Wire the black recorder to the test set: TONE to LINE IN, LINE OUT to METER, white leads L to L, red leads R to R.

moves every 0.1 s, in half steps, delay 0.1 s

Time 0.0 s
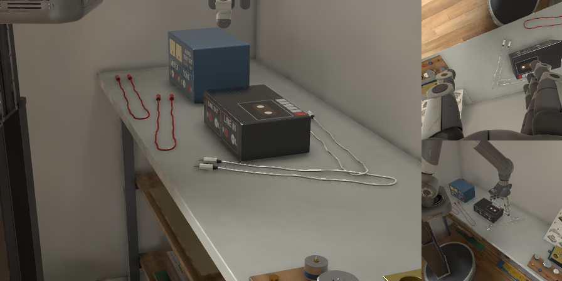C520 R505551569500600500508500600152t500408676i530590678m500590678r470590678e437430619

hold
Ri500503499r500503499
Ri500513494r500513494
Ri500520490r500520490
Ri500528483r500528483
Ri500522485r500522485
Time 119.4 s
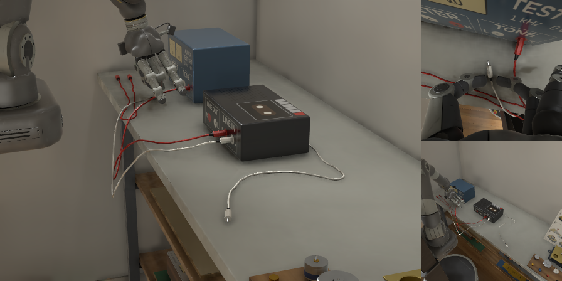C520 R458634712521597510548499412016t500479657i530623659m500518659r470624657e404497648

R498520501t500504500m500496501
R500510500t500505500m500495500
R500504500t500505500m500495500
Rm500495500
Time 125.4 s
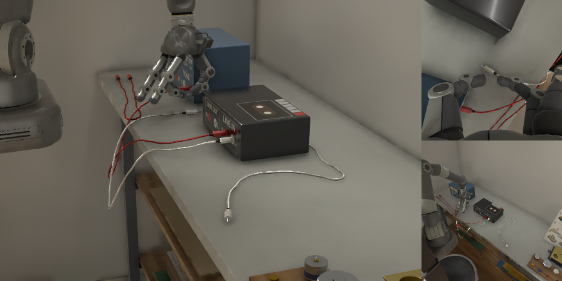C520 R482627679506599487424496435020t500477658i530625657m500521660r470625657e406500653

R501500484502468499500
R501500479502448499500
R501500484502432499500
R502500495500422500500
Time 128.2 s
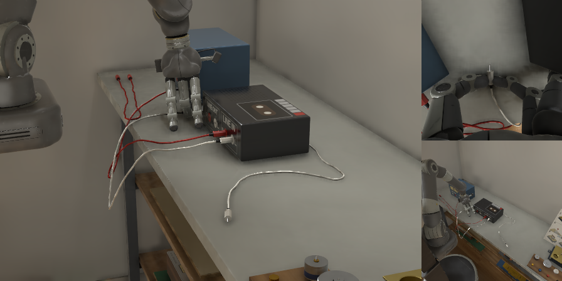C520 R483639678514599496497497400005t500483656i530615665m500511659r470619661e414498648

R492484506499498498500i500492506r500492506
R483472515498496496500t500509496i500492505m500486493r500492506
R465460532497492495500i500492505r500492505
R447454550494488492500i500494504r500492505
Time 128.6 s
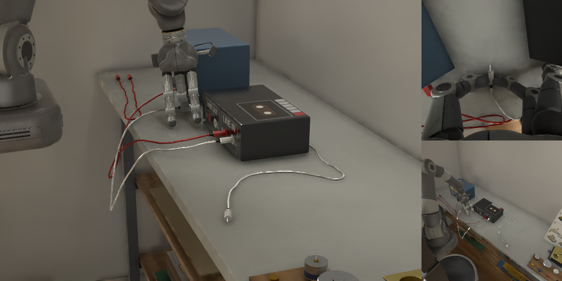C520 R478633682516599495501495400005t500483657i530606671m500512659r470611668e409496646

R434458573491484487500i500493504r500492505
R426472588487480484500i500495502r500492505
R429492593487480484500i500498501r500492505
R440510588488482486500i500497501r500493503
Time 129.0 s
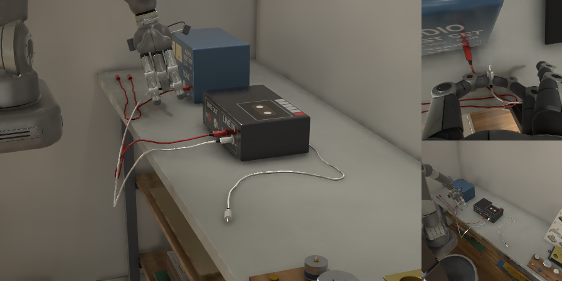C520 R463627700527596490514486402005t500483657i530600674m500512659r470601673e393497651

R456520571490484489500i500496502
R470522550494488492500
R484516526497494495500i500497501r500498501
R494510510
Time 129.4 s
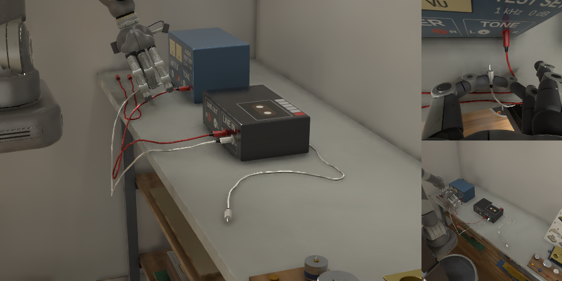C520 R456631712535593487521479404005t500483657i530596676m500512659r470596675e385504660

hold
R500500500
hold
hold
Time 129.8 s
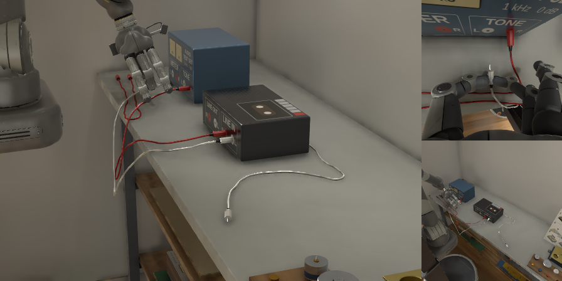C520 R456632712535593488521480404005t500483657i530595676m500512659r470595676e385505660

hold
hold
hold
hold
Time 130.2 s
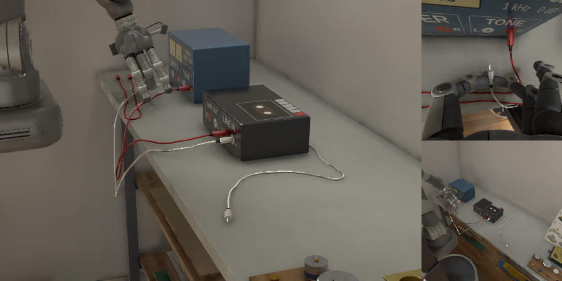C520 R456632712535593488521480404005t500483657i530595676m500512659r470595676e385505660

hold
hold
R508500503
R516500505499500503500
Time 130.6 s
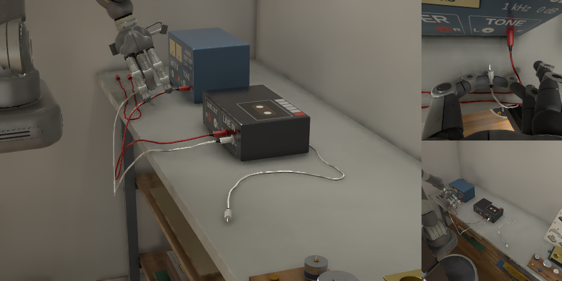C520 R457632712535593488521480404005t500483657i530595676m500512659r470595676e386505660

R532502510498502510500
R545502513498504513500
R548502513498504510500
R538500512499502507500
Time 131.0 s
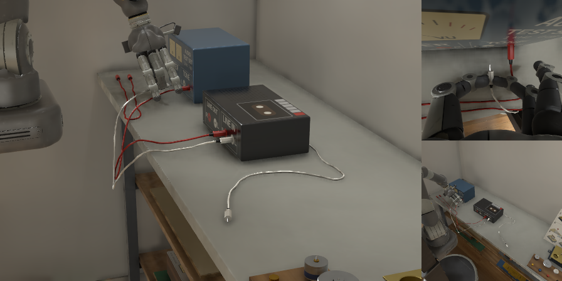C520 R466632715527595485520479404005t500483657i530595676m500512659r470595676e395508664

R528498510
R522500507
R513500504
R512498505
